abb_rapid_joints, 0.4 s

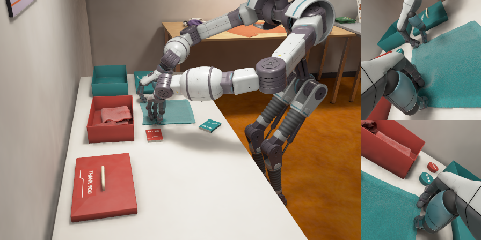R joints 84 35 -75 98 28 -80 78, 795 -109 22, 2 -1 -100, 96 -27 2, 21, tips 21 38 153, 30 79 155, 6 79 154. L joints 95 38 -84 74 107 -53 -55, 815 123 22, 2 -2 -100, -20 98 -3, 27, tips 22 -36 152, 30 -84 155, 6 -83 154. Torso joints 464. Base. Camera 1205 1530 789, -30 -83 -47, -94 33 2
T_ROB_R: MoveAbsJ [83.8,35.2,-75.2,97.6,27.7,-80.3,78.1], vmax, fine, tool0;
T_ROB_R: g_MoveTo 20.7;
T_ROB_R: Set_thumb [20.9,38.0,153.1];
T_ROB_R: Set_index [29.7,79.2,154.5];
T_ROB_R: Set_middle [5.7,79.0,154.4];
T_ROB_L: MoveAbsJ [94.5,37.6,-84.2,73.7,107.5,-52.6,-55.5], vmax, fine, tool0;
T_ROB_L: g_MoveTo 27.0;
T_ROB_L: Set_thumb [21.8,-36.1,152.3];
T_ROB_L: Set_index [29.6,-84.3,154.5];
T_ROB_L: Set_middle [5.9,-82.7,153.9];
Set_torso [463.6];
Set_base [0.0,0.0,0.0];

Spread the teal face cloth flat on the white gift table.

T_ROB_R: MoveAbsJ [83.7,35.0,-75.3,96.7,27.7,-79.8,77.8], vmax, fine, tool0;
T_ROB_R: g_MoveTo 32.3;
T_ROB_R: Set_thumb [22.0,29.1,152.7];
T_ROB_R: Set_index [29.7,85.1,154.2];
T_ROB_R: Set_middle [5.7,84.6,154.3];
T_ROB_L: MoveAbsJ [94.4,37.5,-84.2,73.4,107.5,-52.6,-55.7], vmax, fine, tool0;
T_ROB_L: g_MoveTo 29.5;
T_ROB_L: Set_thumb [22.1,-34.6,152.6];
T_ROB_L: Set_index [29.7,-84.6,154.3];
T_ROB_L: Set_middle [5.8,-83.3,154.0];
Set_base [0.0,0.1,0.0];
